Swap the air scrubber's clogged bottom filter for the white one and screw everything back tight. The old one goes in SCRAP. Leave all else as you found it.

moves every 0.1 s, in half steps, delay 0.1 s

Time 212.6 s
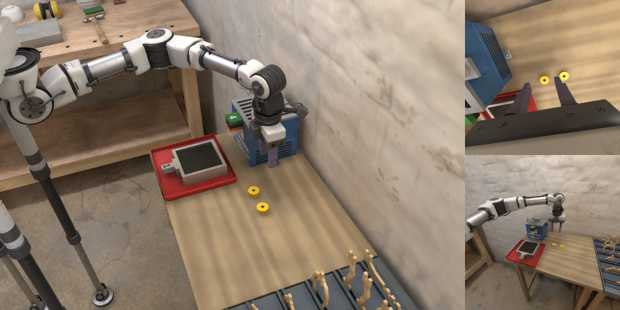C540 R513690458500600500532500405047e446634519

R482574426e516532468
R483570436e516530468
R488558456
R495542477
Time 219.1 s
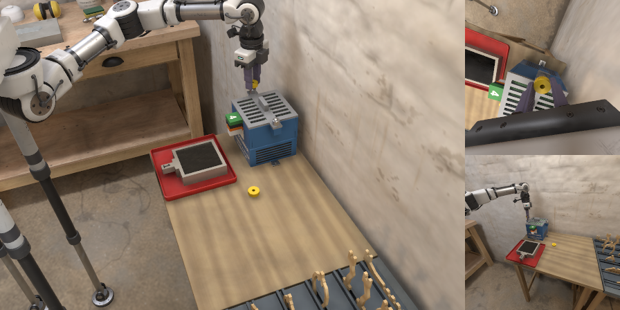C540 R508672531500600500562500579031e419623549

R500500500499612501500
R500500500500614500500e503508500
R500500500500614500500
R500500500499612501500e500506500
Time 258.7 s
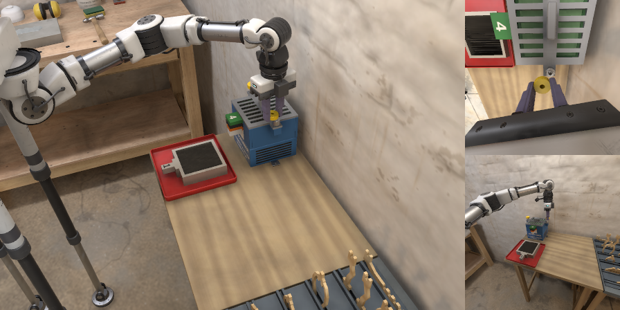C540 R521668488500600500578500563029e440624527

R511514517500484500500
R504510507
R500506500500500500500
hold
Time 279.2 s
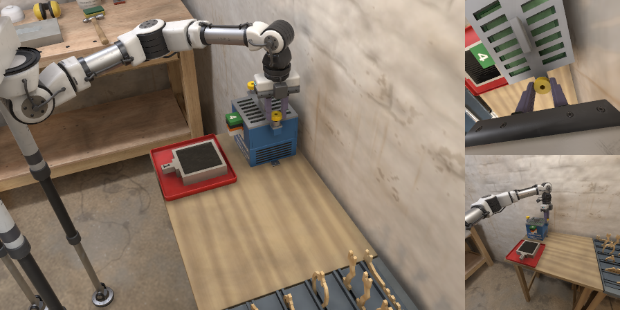C540 R522673490500600499600500498030e440628528

R499500499499614499490
R499500499499614499500e504504499
R500500497499614499500
R500500497499614499500e500502500
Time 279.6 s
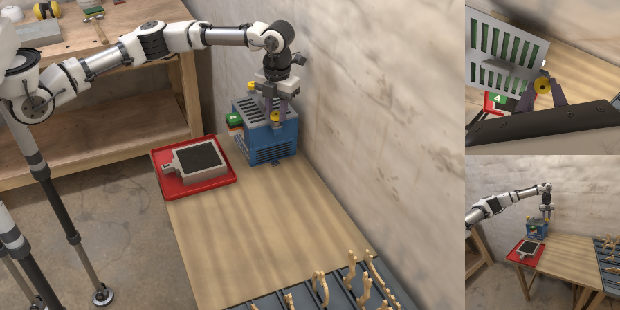C540 R522673490499600500566500425030e441629527

R500500497499614499500
R499500499496614498500e500502503
R499500499496608498500
R499500499496568498500
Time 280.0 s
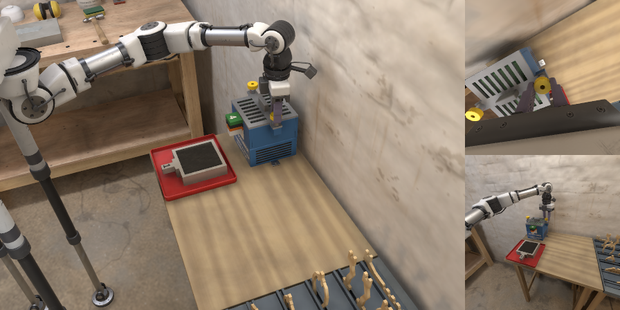C540 R522673490499600500484500401030e441630527

R500500497497526500500
hold
hold
R500500497497496500510
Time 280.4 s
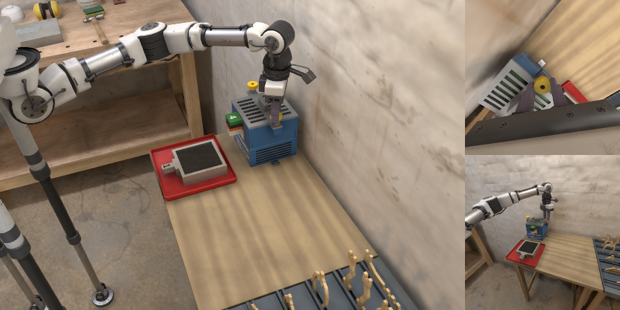C540 R522673490499600500479500402030e441630527

R500500497497484500500
R500500497497448500500e497496503
R500500500500408500500
R500500503501390501500
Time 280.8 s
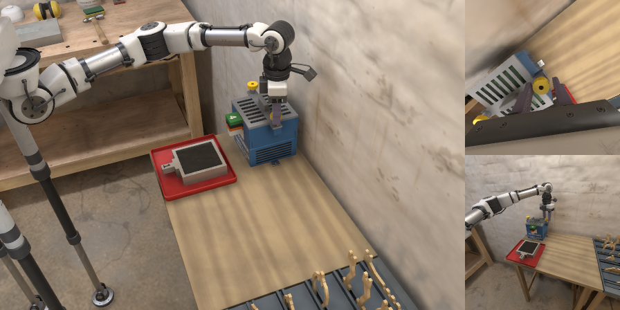C540 R521673489499600499525500403040e441630527

R500500500501386501500e501498499
R500500500501386501500
R500500500500386500500e497492503
R500500500500386500500
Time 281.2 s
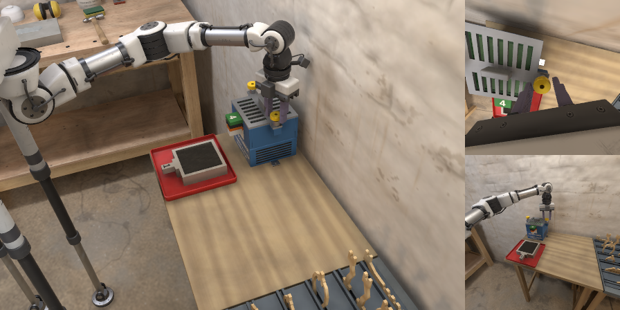C540 R521673489499600499583500444040e441629527

R500500500501386501500
R500500500501386501500e501496499
R500500500501386501500
R500498500500386500500e497492503
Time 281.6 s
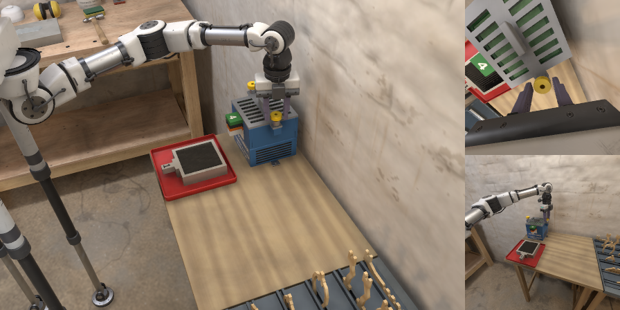C540 R521673489499600499594501534040e440628527

R500502500500394500482
R500500500500436500500
R500500500500488500500
R500500500500548500500e503498497
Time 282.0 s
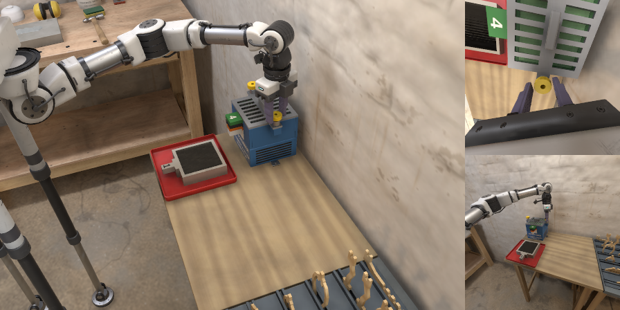C540 R522673489500600499576501565040e440628527

R500500500500590500500
R499500499499610499500e504502499
R499500499499614499500
R499500499499614499500e499500501
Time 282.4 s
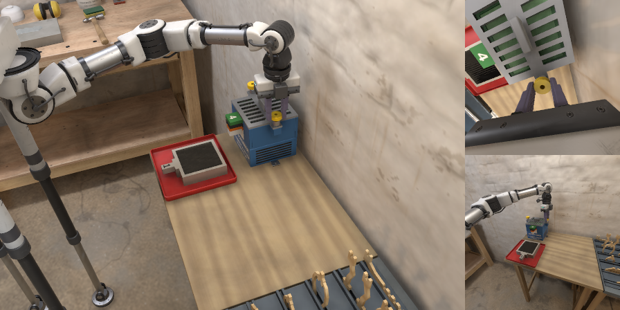C540 R522673490500600499600500498030e440629528

R499500499499614499500
R499500499499614499500
R499500499499616499500e503504500
R500500497499616499500
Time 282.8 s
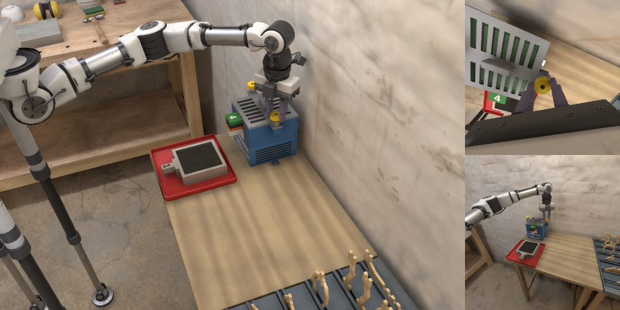C540 R521673490499600500566500425030e441629527

R500500497496614498500e497502503
R500500497496614498500
R500500497496606498510
R500500497499564499509
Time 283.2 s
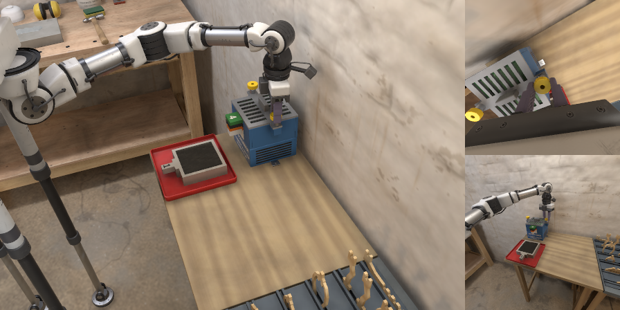C540 R521673490499600500490500400030e441630527

R500500497499512499500
R500500497497452500500e496496504
R501502501499408501500
R500500503501390501500e500496500
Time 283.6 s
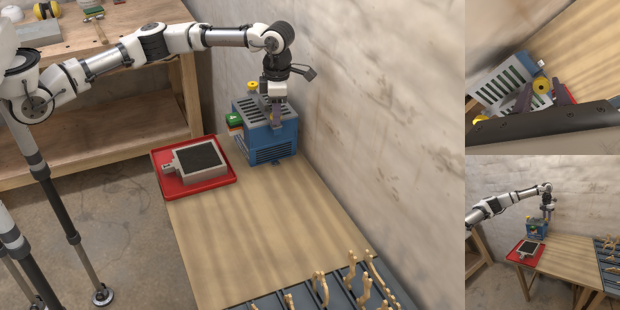C540 R522673489499600499515499401039e441630527

R500500500501388501500
R500500500500386500500e496492504
R500500500501386501500
R500498500501386501500
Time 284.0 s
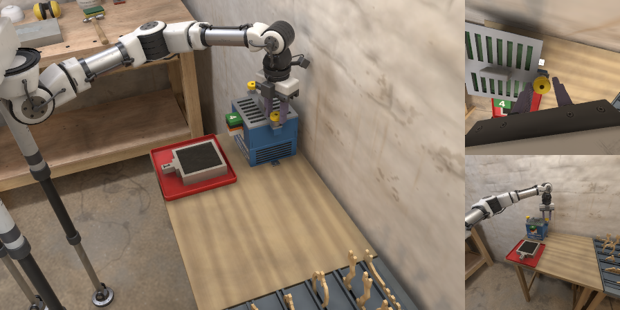C540 R521673490499600499583500444039e440629527

R500500500501386501500e500496500
R500500500501386501500
R500500500501386501500
R500502500501386501500e500498500
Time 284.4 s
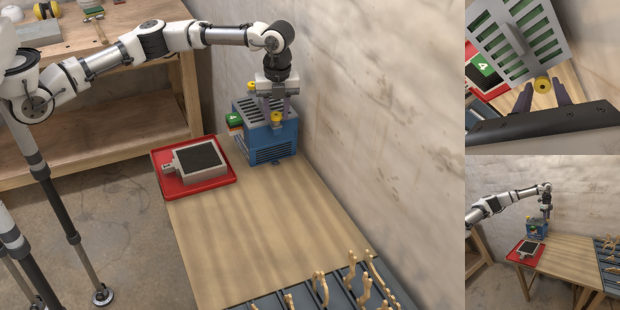C540 R521673489499600499594501534039e441629527

R500500500501394501483
R500498500500436500500
R500500500500488500500
R500500500499548499500e499496501
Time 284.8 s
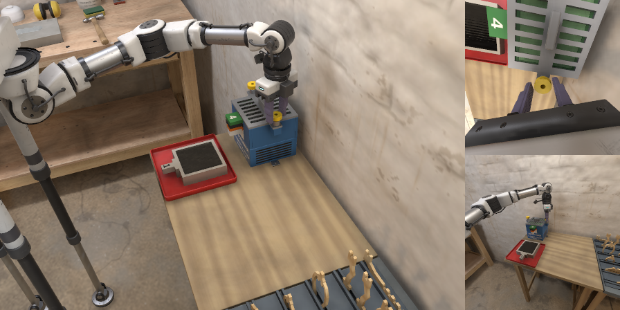C540 R521673490499600499576501565039e440628527

R500500500499590499500
R499500499499610499500
R499500499499614499500e499502501
R499500499499614499500
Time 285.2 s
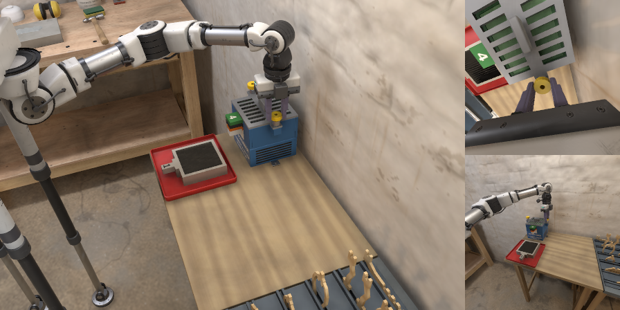C540 R522673490499600499600501498030e440629527

R500500500499614499500
R500500500499614499500e500502500
R500500500497614497500
R500500500497614497500
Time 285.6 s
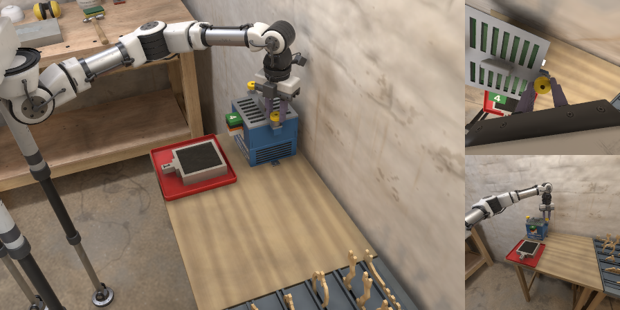C540 R521673490499600499558500418030e441629527

R501500499497614497500e496502504
R500500497497614497500
R500500497497608497500
R500500497497570497500
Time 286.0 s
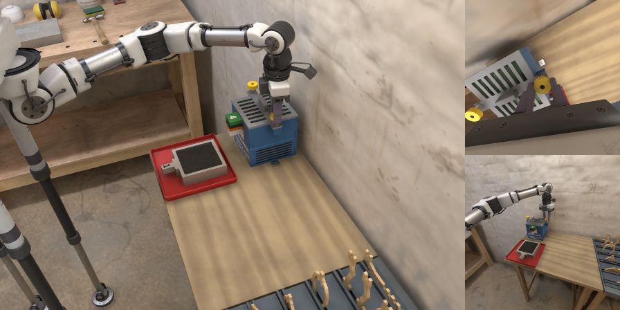C540 R521673490499600500484500401030e441630527

hold
R500500497497504500500
hold
hold
R500500497497494500510
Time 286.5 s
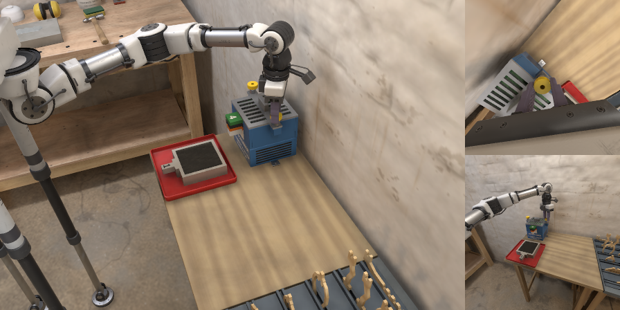C540 R521673490499600500478500402030e441631527

R500500497497484500509e497494503
R500500497499448501500
R500500497499408501500
R500500497499388501500e499498501
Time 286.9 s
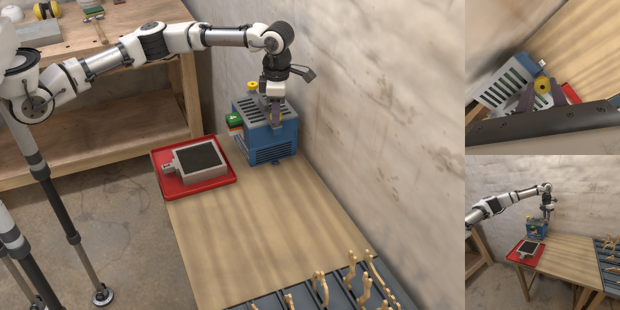C540 R521673490499600500504500400036e441630527

R500500500500386500500
R500500503501386501500e500496500
R501500501501386501500
R500500500501386501500e496494501
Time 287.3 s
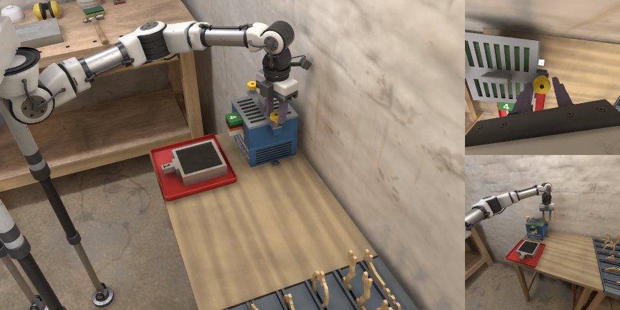C540 R522673490499600499583500444039e441629527

R500500500500386500500
R500500500500386500500e497492503
R500500500501386501500
R500500500501386501500
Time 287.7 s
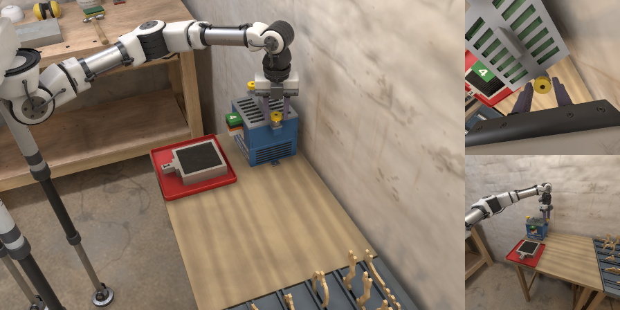C540 R521673490499600499597501524039e440628527

R500500500501394501483e501498499
R500500500500436500500
R500500500500488500500
R500500500500548500500
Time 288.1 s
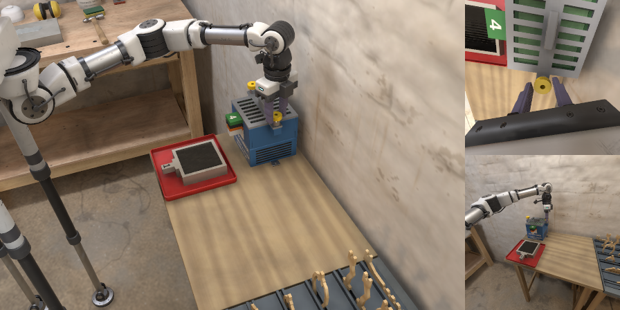C540 R522673490500600499576501565030e440628527

R499500499499592499500e504502499
R499500499497610500500
R499500499499614499500e504502499
R499500499499614499490
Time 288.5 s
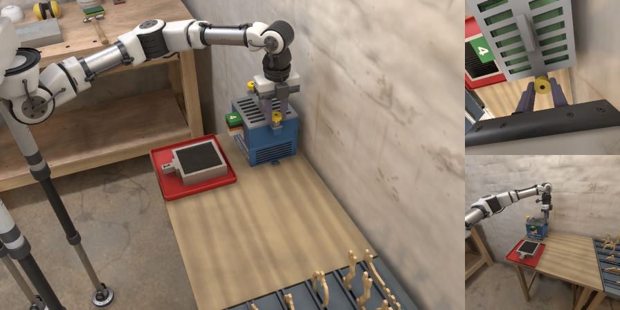C540 R522673490499600499600500498030e440629527

R499500499499614499500e499500501
R499500499499614499500
R499500499499614499500
R500500497499614499500e500504500
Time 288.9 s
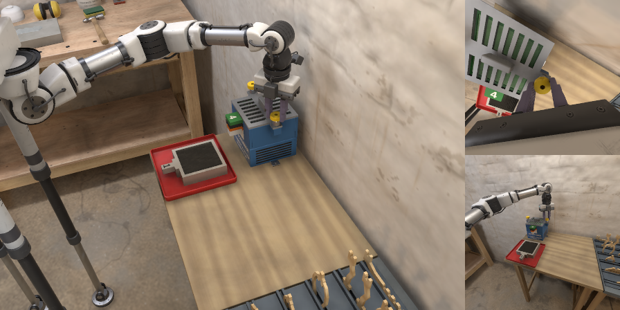C540 R522673490499600499566500425029e441630527

R500500497499614499500
R500500497497614497500e501502501
R500500497496606498510
R500500497497564500500
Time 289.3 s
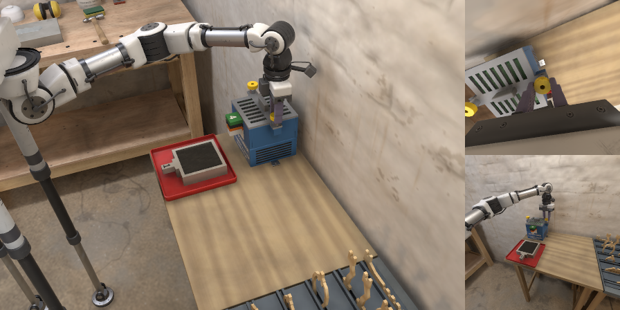C540 R521673490499600500500500400029e441630527

R500500497497512500500
R500502500499454499500e498496504
R500502503500410500500
R499500501501390501500e499494501
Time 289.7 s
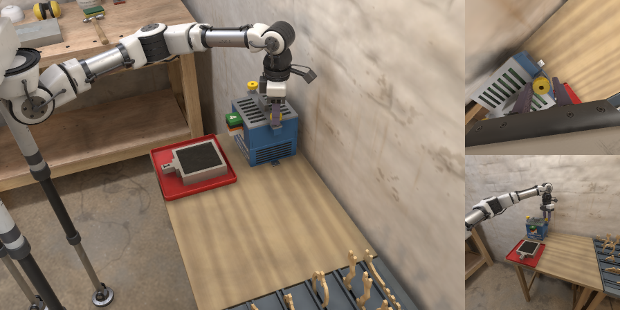C540 R521673489499600499504499400039e441630527

R500500500501386501500
R501500499500386500500e497498503
R501500499500386500500
R500498500501386501500e501496499
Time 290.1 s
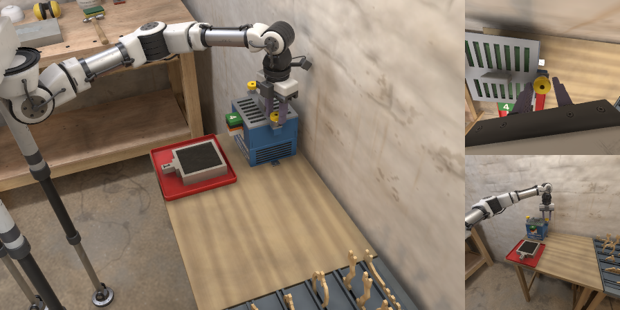C540 R521673489499600499577500436039e440630527

R500498500501386501500
R500500500501386501500e496492501
R500502500501386501500
R501500501501386501500e497490500
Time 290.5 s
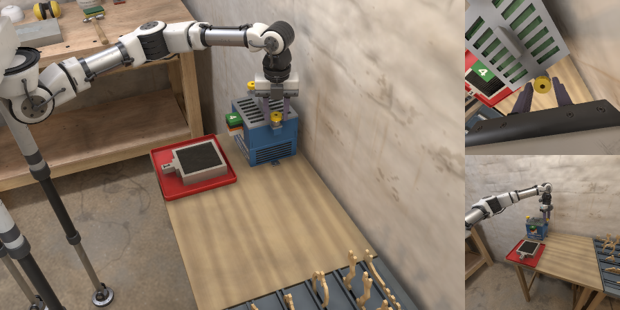C540 R521673489499600499599501514039e440629527

R500500500500394500483
R499498501500436500500
R500500500500488500500
R500500500500548500500
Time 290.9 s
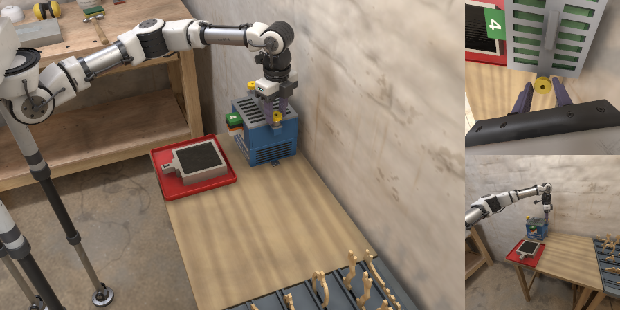C540 R521673490499600499575501566039e440628528

R500502500500590500500e501504499
R499500499499610499500
R499500499499614499500e499500501
R499500499499614499500
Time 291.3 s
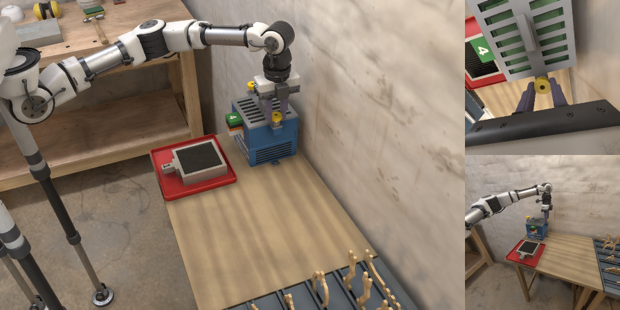C540 R522673490500600499600500498029e440629528

R499500499499614499490
R499500499499614499500e503504500
R500500497499614499500
R500500497497616500500e496502501
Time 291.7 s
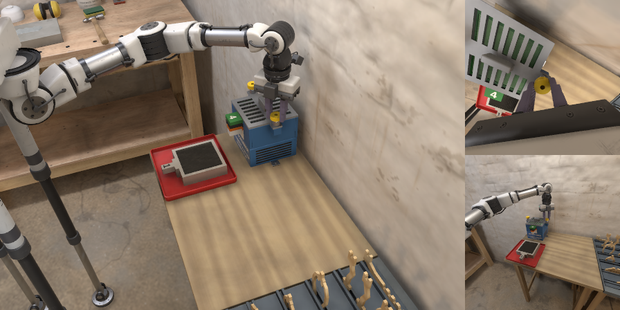C540 R522673490499600500574501432029e441630527

R500500497496610498500
R500500500500496500500
hold
hold
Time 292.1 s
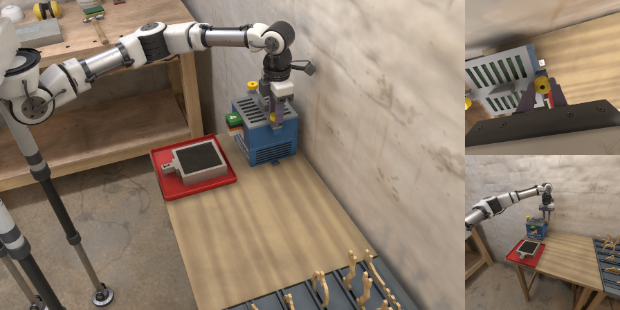C540 R521673490499600500550500413029e441630527

hold
hold
R500500500500518500500
R500500500500536500500e500494500
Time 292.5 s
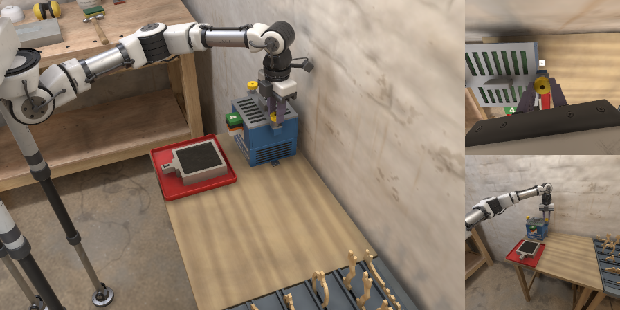C540 R521673490499600500543500410029e441631527

R500500500500532500500
hold
hold
R500500500500504500517
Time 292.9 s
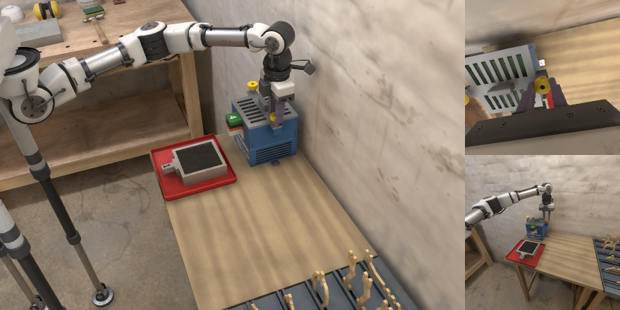C540 R521673490499600500535500406029e441630527

hold
hold
hold
hold
hold
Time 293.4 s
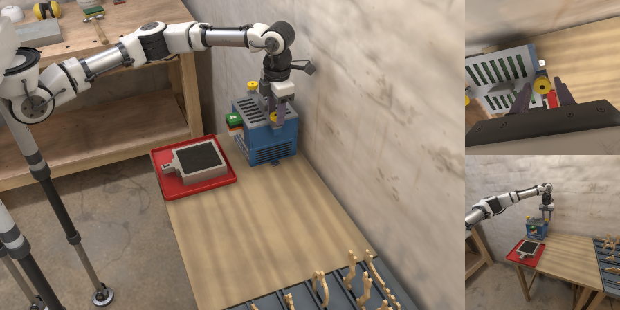C540 R521673490499600500534500406046e441630527

R500496500
R500480500
R499458499
R487440498
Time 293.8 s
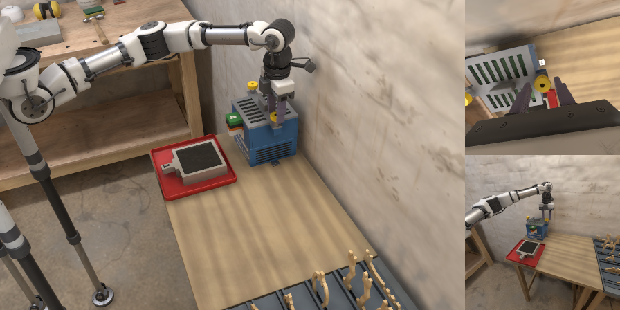C540 R521669490499600500534500406046e441628526

R472430497500498500524e481460512
R442438494500494500500e465446533
R418450490501490499500e451452550
R404462489500486500500e444466557
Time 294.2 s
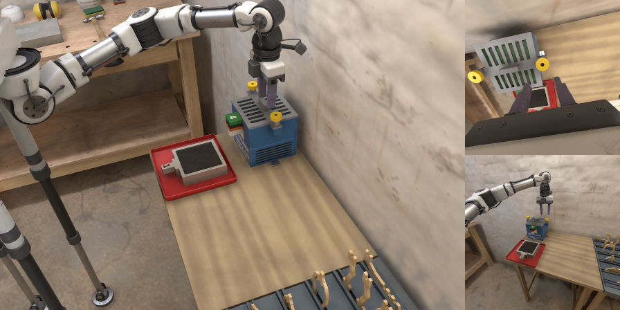C540 R510656488500600500538501407053e434618533

R401468489500486500500e445476553
R404470489500486500500e447482548
R408472488500488500500e454484539
R428478491499490501500e461486529
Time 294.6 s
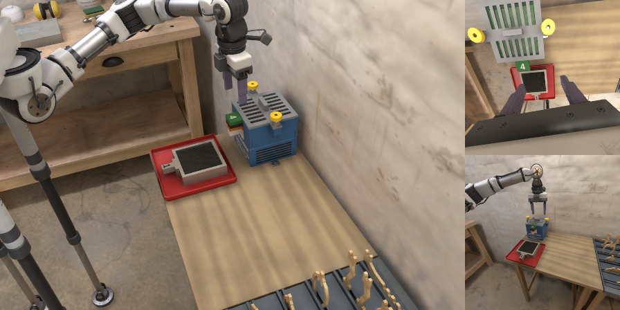C540 R490650486501600501547500412070e423614543

R451486495499494501500
R475494497
hold
hold
